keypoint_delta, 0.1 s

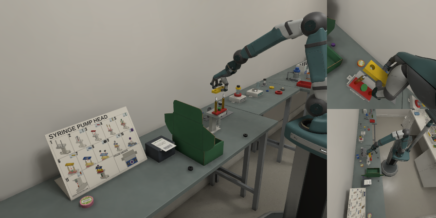R 298 486 1365, 0 100 -1, -68 1 73, 17, tips 17 25 107, 17 67 108, 6 45 62. Base. Camera 763, -2 39 92, 100 4 0

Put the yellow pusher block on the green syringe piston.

R507512502490499512511499490t500504498i501494498m500500500 B500500500
